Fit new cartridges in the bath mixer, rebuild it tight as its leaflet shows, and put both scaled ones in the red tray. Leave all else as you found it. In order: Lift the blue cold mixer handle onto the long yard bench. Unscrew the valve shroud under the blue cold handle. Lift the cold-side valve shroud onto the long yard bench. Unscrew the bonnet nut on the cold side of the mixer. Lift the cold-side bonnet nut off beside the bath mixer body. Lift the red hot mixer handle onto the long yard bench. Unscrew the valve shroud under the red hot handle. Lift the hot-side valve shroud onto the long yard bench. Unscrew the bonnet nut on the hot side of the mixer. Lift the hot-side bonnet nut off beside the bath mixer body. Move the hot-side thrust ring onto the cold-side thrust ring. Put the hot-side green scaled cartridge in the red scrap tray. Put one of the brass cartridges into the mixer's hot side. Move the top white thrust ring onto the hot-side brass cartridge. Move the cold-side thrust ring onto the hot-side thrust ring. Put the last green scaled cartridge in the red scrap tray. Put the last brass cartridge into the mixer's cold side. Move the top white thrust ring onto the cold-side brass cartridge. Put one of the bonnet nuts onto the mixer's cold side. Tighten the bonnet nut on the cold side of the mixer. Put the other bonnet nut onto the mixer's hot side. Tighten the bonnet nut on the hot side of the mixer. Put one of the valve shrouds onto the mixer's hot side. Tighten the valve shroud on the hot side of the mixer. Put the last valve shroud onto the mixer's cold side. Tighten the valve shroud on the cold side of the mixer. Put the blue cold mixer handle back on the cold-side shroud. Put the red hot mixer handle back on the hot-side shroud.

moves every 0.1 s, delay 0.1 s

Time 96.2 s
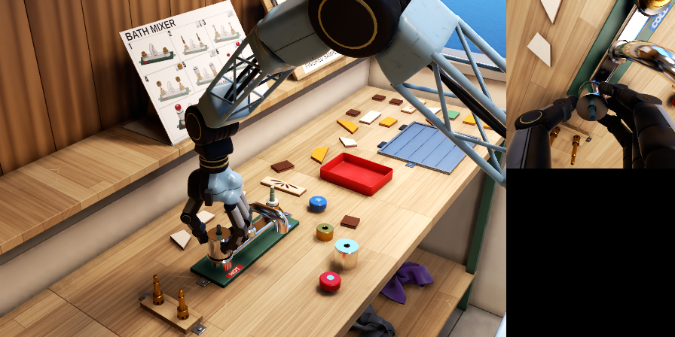C529 R484683501500600500600500491046t500467675i530521675m500536678r470522675e540539432

R502499501500447501500t500518495
R502499501500447500500t500517495m500482496
R501499501500448500500t500517495i500501500r500501500
R501499502500448501500t500516496m500483497
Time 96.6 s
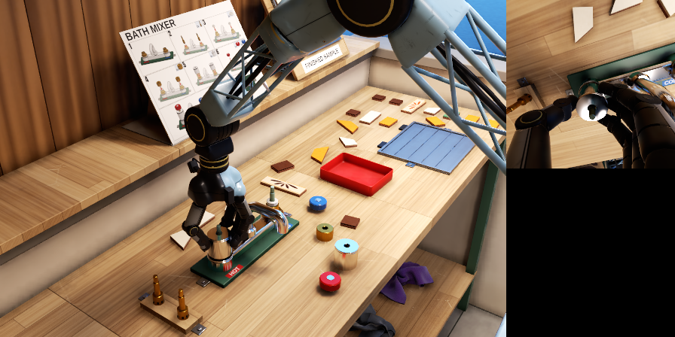C529 R484683500501600500573499568046t500467675i530521676m500536678r470522676e548536443

R501499502500447501500
R501499503500447500500
R500499503500448500500
R500499503500448500500
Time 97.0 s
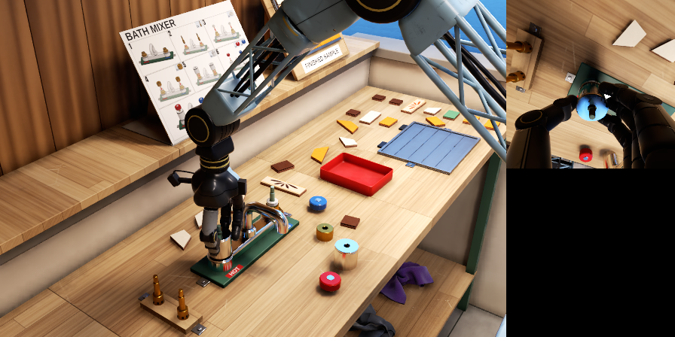C529 R484683500501600500507500600046t500466676i530522676m500536679r470523676e553535451

R499499503500448501500
R499499503500447501500
R498499503500447500500t500515496m500485497
R498499503500448500500
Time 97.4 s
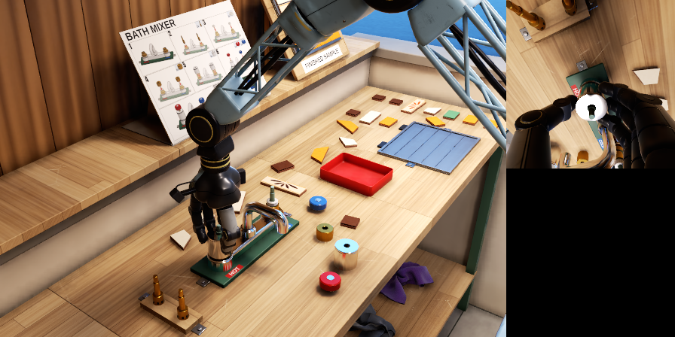C529 R484682500500600500445500584046t500466676i530522676m500536679r470523676e558534457

R498499502500448500500
R498499502500448501500
R497499502500447500500
R497499502500447500500e515507525
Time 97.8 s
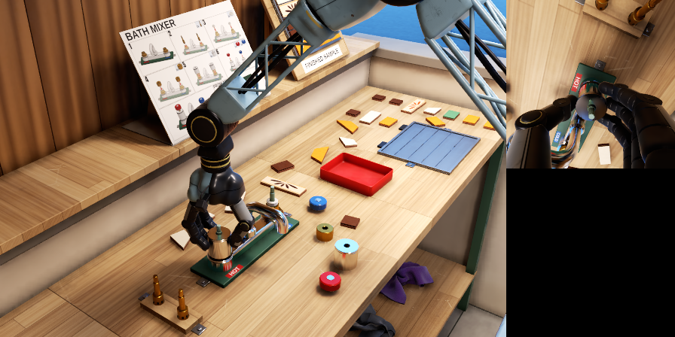C529 R485682501500600500403500525046t500466676i530522676m500535679r470523676e563535465

R497499502500448500500
R497498501500448500500
R497499501500447500500
R497499501500447500500
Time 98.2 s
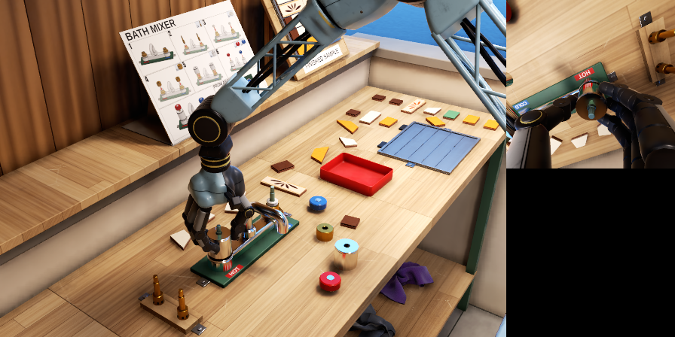C529 R484682501501600500412501452046t500466676i530522676m500536679r470523676e569538474

R497498500500448501500
R497499500500449500500
R498499500500450500500
R498498500500450500500
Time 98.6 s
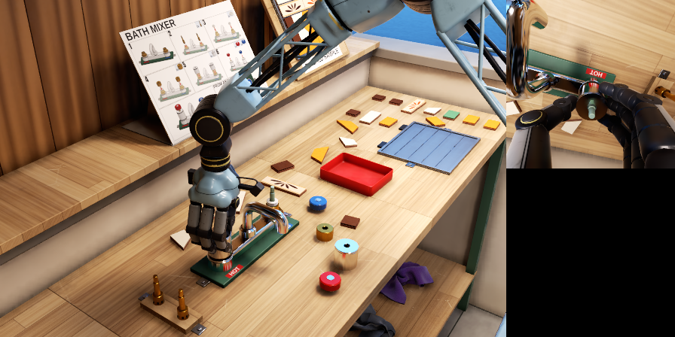C529 R484682501500600500467500405046t500466676i530522676m500536679r470523676e574542483

R498499500500450501500e513514521
R498499499500450501500t500513496i500501500r500501500
R498498499501451500500
R499499500501452500500t500517495i500499500m500482496r500498500
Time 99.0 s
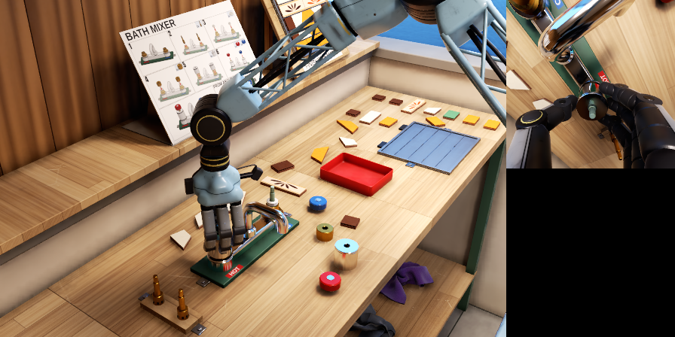C529 R484682501500600499537500407046t500467676i530522676m500537679r470523676e579547491

R499499500500453500500t500519494i500497499m500480495r500496499e511516519
R500499500500453500500t500521494i500495499m500477494r500495499
R500498500500466500500i500495499
R500495500m500476494
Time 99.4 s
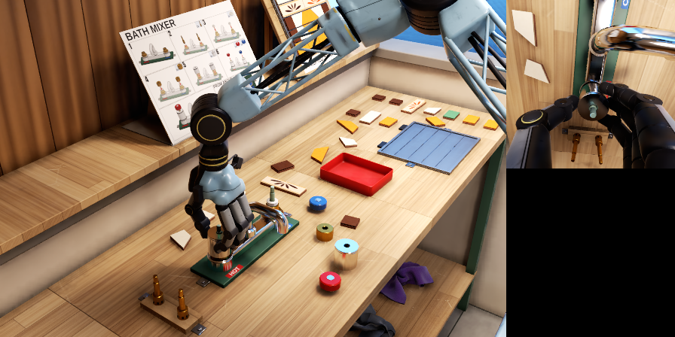C529 R483682501500600500588500453046t500468675i530522676m500537679r470522676e583554498

R500486500500497501500
R501476500t500518494i500497499m500477494r500498500
R501469500
R500468500t500517495
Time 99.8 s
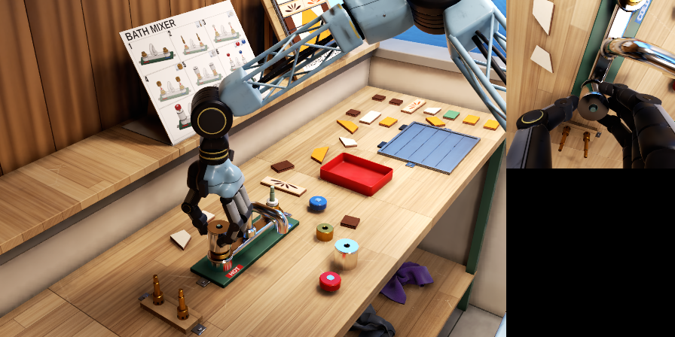C529 R484677501500600500594500465046t500468675i530522676m500537679r470521676e586552498

R500469500
R500470500
R500478499
R500490500
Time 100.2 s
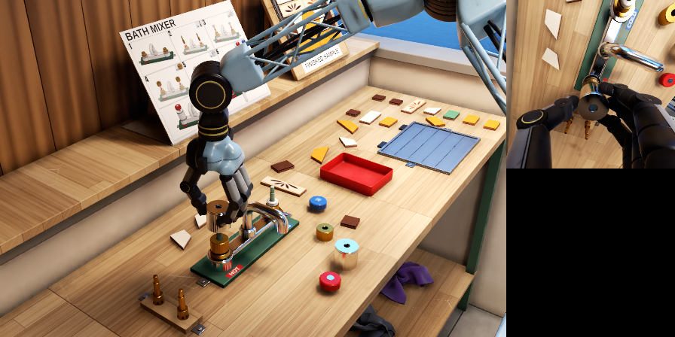C529 R484664501499600500594501465046t500468675i530521676m500537679r470521676e589546495

Rt500516496i500498500r500499500
hold
R500499499500501500500m500478495
R504497497500511500500e502496497
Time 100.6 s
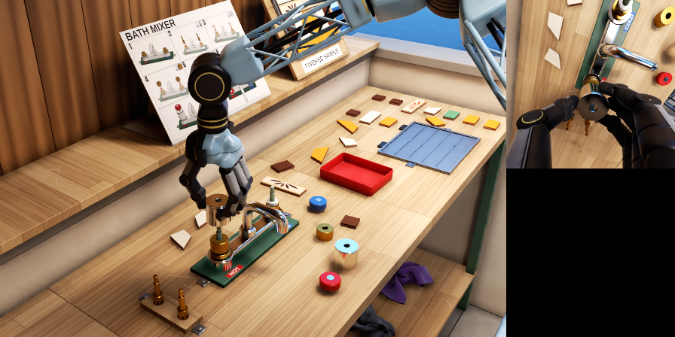C529 R484661501500600500594500465046t500468676i530522676m500537679r470521676e590545494

R509495493500524500500t500515496i500499500
R515498489500535500500
R519502485500541500500t500514496m500479495r500499500
R520507485500543500500r500500499
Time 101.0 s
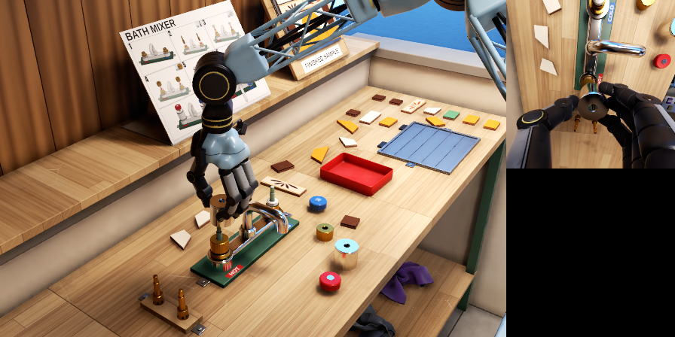C529 R487660499500600500579501439046t500468676i530522676m500538679r470522676e591540490

R520509485499544500500
R520511485499545500500r500501500
R520512485499545499500
R520512486500545499500r500499501
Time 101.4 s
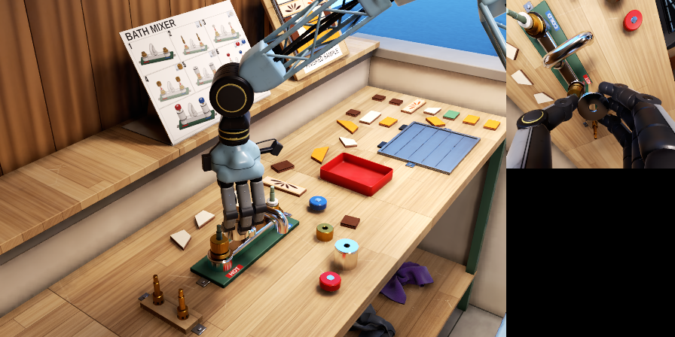C529 R496665491499600500518500402046t500468676i530522676m500538679r470522676e591528478

R520513485500546500500
R520513485500547500500
R520514485499547500500
R519514485499547500500e493490480
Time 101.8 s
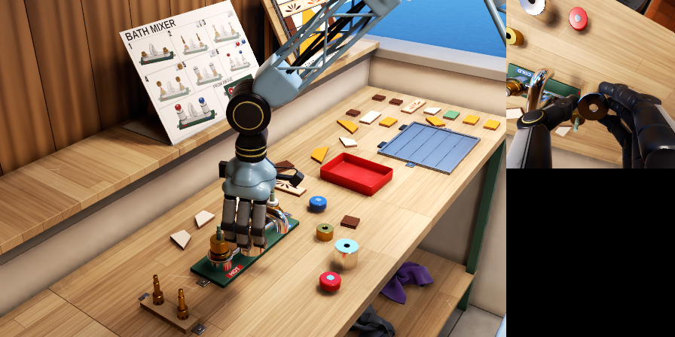C529 R503670486500600500461500408046t500468676i530522676m500538679r470522677e588523469

R519515486500547500500e492491480
R519515486500547500500
R519516486500547500500t500513497
R519517486500548500500
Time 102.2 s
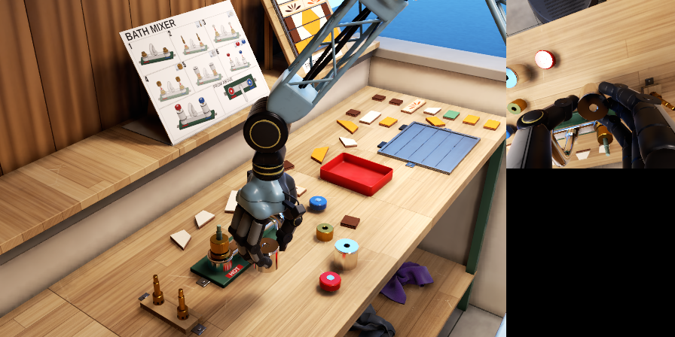C529 R512677479500600500408500461046t500468676i530522676m500538679r470522677e584519458

R519518486500549500500
R518519486499549500500r500501500
R516522488499550500500t500512497i500500499m500480495
R513523490500545499500
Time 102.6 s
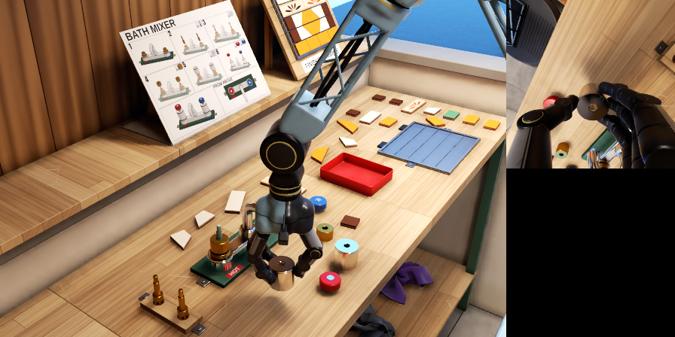C529 R519684474500600500403500523046t500468676i530522676m500537679r470522677e579518452

R507520494500527499500
R502516498t500508498m500487497
R501510501t500502500m500497500
R501506500t500499500m500501500
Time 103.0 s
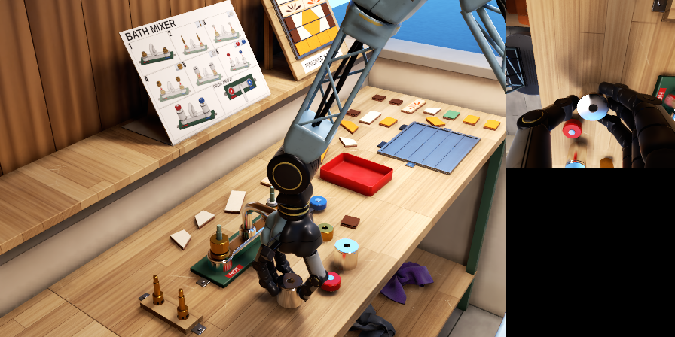C529 R522693471500600500421500561046t500468676i530522676m500538679r470522677e571521449

R500502499i500501500r500501500
Rt500499500r500502500
Rt500499500i500502501m500501500
Rt500496500i500505501m500503500r500505500
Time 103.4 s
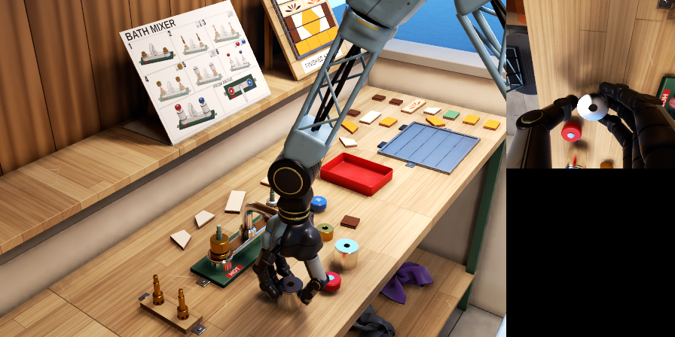C529 R522694471500600500420500560050t500466676i530523676m500540679r470523677e570522450

Rt500492499i500513501m500507499r500513501
Ri500513501m500505499r500515501
Rt500496500i500510501m500502499r500511501
Ri500505501m500498500
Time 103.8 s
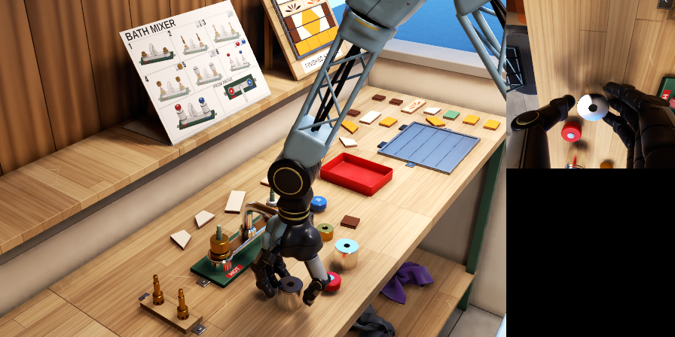C529 R522694471500600500420500560062t500459676i530535677m500545679r470536677e570522450

R500497500t500498500i500505500m500500499r500503500
R500491500m500499500
R500484500m500499500
R500478500i500501501m500498500
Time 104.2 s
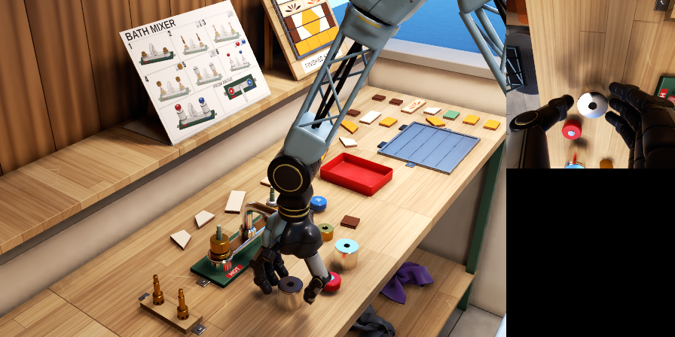C529 R522692471500600500420500560063t500457676i530540678m500544678r470540678e571521449

R499473501500508500500t500503500i500497501m500497500r500498501
R494470505500529500500t500505500i500496501m500495500r500496501
R489470508500547500500i500495500m500495500r500495500
R484475512500553500500m500495500r500497500
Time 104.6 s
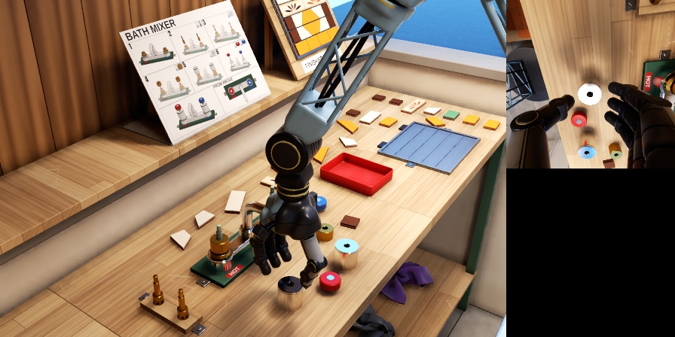C529 R521680473500600500439500579057t500460676i530538678m500540678r470538678e577515443

R480479515500553500500t500503499m500498499
R478483517499552500500t500501500m500499500
R476485517499551500500m500498500
R476488518500550500500e483507491
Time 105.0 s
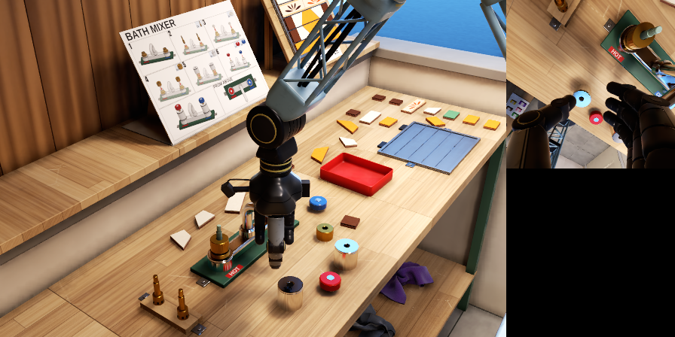C529 R512672479500600499511501599051t500462676i530536678m500537678r470536678e574514435

R476489518500550500500e481508492
R476491519500550500500e479510491
R475492519500550500500e477512490
R475493519501550500500e476514490
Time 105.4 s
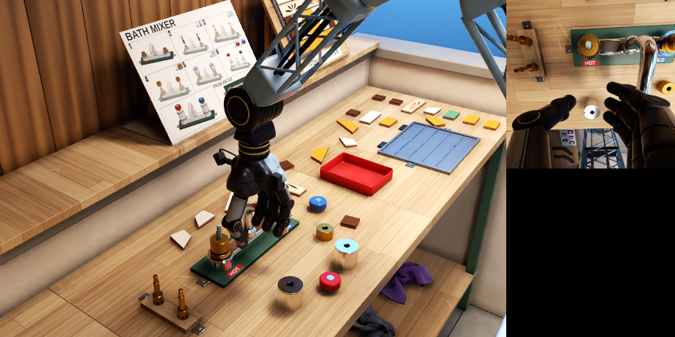C529 R501667488500600499581501559050t500462676i530536678m500535678r470536678e564519431

R475495519501550500500e475515491
R476497519500549500500
R476499518500549500500
R477502518500548500500
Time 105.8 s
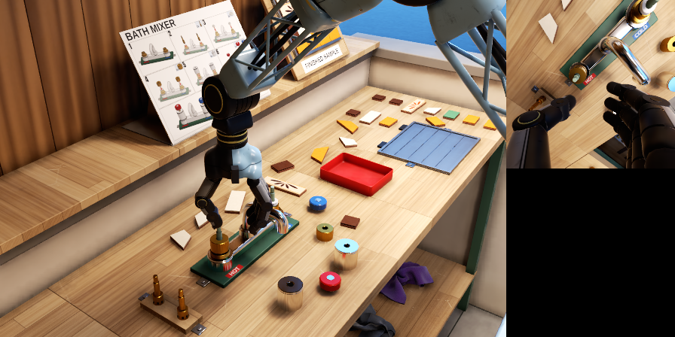C529 R492665495500600499600500500050t500462676i530536678m500535678r470536678e556524428

R477506517500548500500
R483513513500546500500
R492521506501543500500e473524485
R500521501501535500500e473525477
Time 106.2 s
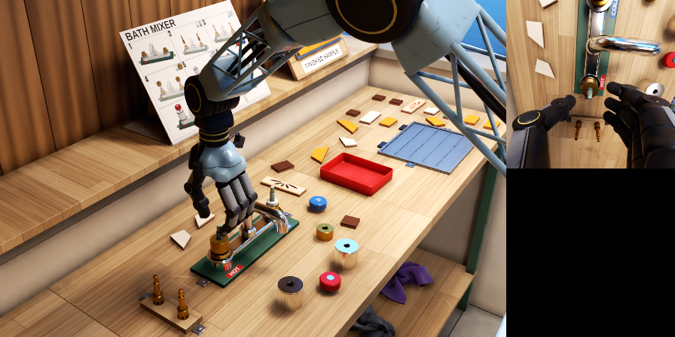C529 R484669501500600499578499437050t500462676i530536678m500535678r470536678e544534426

R502518499500527500500e468531467
R500511500500516500500e473527469
R499505500501507500500e486515483
Re497504495
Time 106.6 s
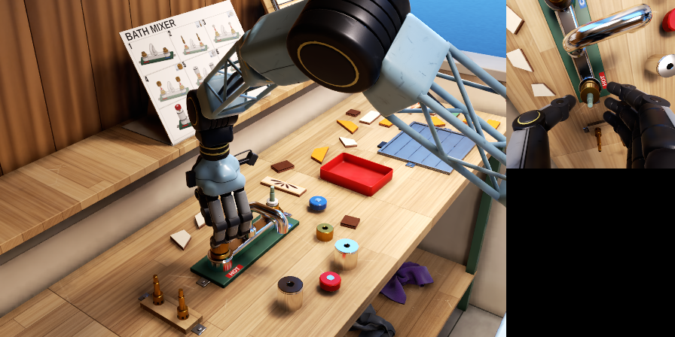C529 R484675501500600500552500415050t500462676i530536678m500535678r470536678e532545415

hold
hold
R500501500e498502499
R502504501e495505497
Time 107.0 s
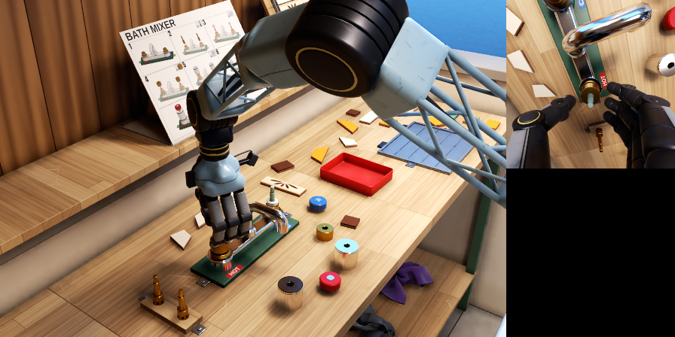C529 R484675501500600500552500414050t500462676i530536678m500535678r470536678e531546413

R502510501e491512495
R501518500i500499500r500499500e489515496
R500520500t500504500i500496500m500496500r500496500e491514500
R500517501t500507500i500492500m500493500r500492500e494509502
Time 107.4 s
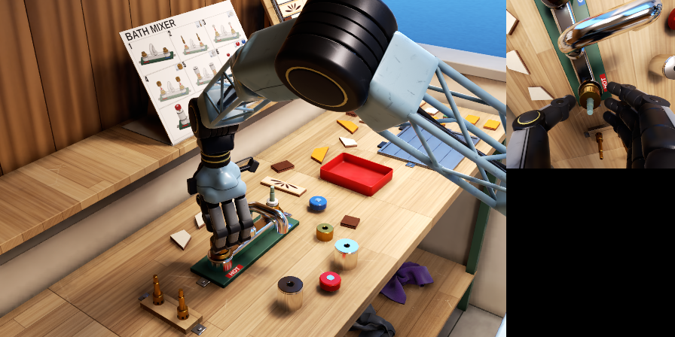C529 R485681501500600500552500414049t500462676i530535678m500535678r470535678e528550412

R501510501t500510500i500490500m500490500r500490500e497505502
Rt500511500i500489500m500489500r500489500e499502501
Rt500501500i500500499m500500499r500500499
Rt500507497i500499498m500496498r500499498
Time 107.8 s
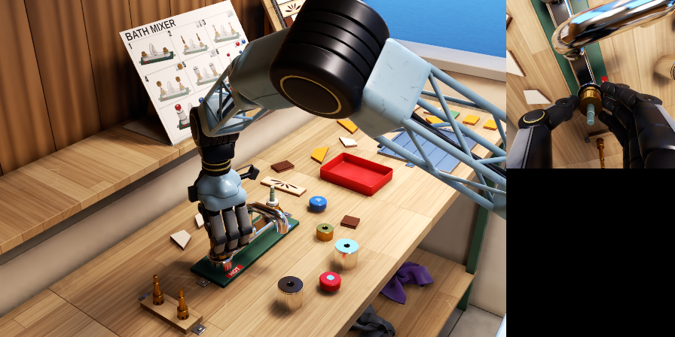C529 R485684501500600500552500414036t500469677i530524678m500528679r470524678e526553412

Rt500516494i500496498m500491497r500496498
R500500499500488500500t500521492i500492498m500488497r500492498
R500500499500469500500t500519493i500493498r500493498
R501499499500456500500t500520493i500493498m500485496r500493498
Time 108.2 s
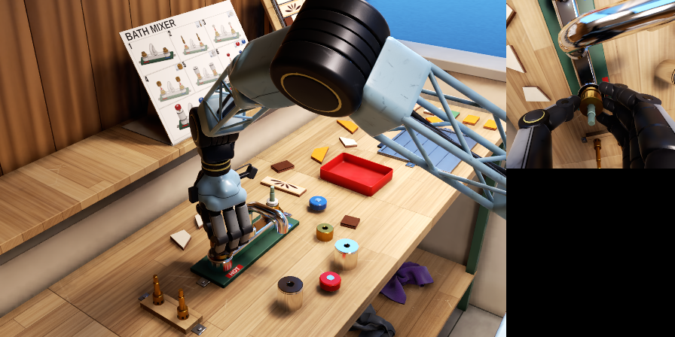C529 R484684501500600500561500421034t500472675i530520676m500529678r470520676e527552413

R501499498500451500500t500520493
R501499498500450500500i500497500r500497500
R502499498500450501500
R502499498500450501500
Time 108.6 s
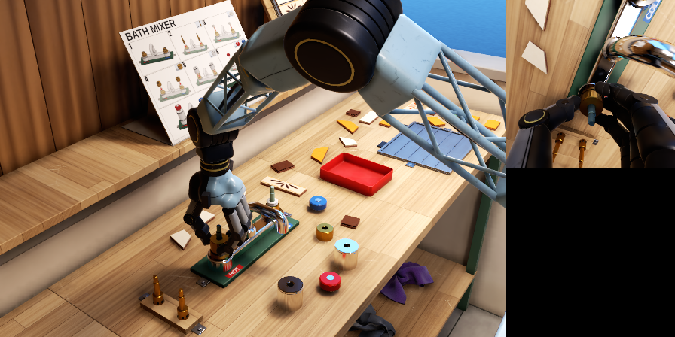C529 R484685501500600500598500478034t500472675i530515675m500529678r470515675e531547420

R503499498500450500500e512488517
R503499499500450500500
R503499499500450500500
R504499499500449500500
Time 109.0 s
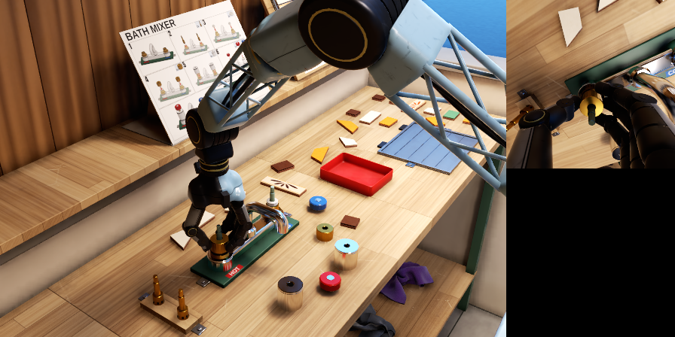C529 R484685501500600500588500548034t500472675i530515675m500529678r470515675e536542427

R504499500500449500500m500484496
R504499500499448500500
R504499501499448500500
R503499502500448500500
